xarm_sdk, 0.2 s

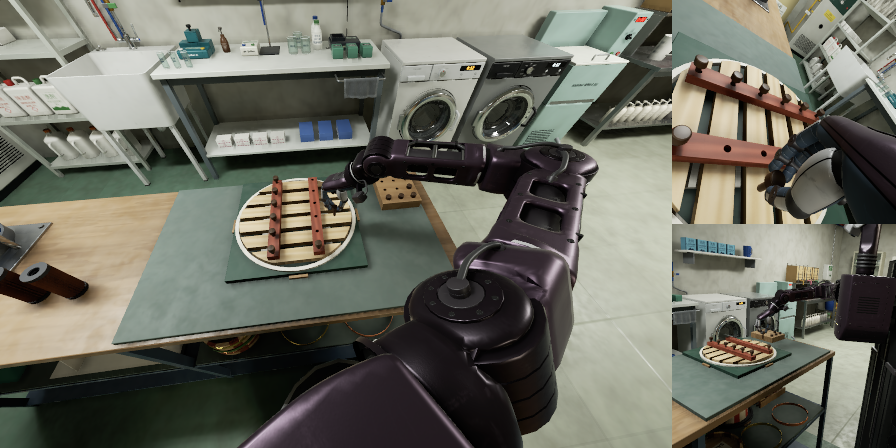R 435 -301 128, 0 0 -100, 91 42 0, 10, tips 12 27 104, 21 49 105, 5 49 105, -8 35 48, -18 34 43. Base. Head -38 52. Camera 109 -50 570, 49 -38 -78, -62 -78 0
arm.set_servo_cartesian([435.1, -300.7, 128.2, -180.0, 0.2, 114.7])
arm.set_gripper_position(108)
arm.move_thumb(11.7, 26.5, 104.1)
arm.move_index(20.6, 49.4, 105.4)
arm.move_middle(4.6, 49.3, 104.5)
arm.move_ring(-8.3, 35.0, 47.7)
arm.move_little(-18.2, 34.2, 43.2)
base.move(0.0, 0.0, 0.0)
head.move(-38.3, 51.5)

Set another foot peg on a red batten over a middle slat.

arm.set_servo_cartesian([437.2, -250.9, 126.9, -180.0, 0.1, 120.7])
arm.set_gripper_position(0)
arm.move_thumb(13.4, 40.4, 100.0)
arm.move_index(18.6, 40.6, 102.3)
arm.move_middle(4.5, 44.2, 102.3)
arm.move_ring(-8.4, 35.1, 47.4)
arm.move_little(-17.9, 34.2, 43.2)
base.move(0.0, 0.1, 0.0)
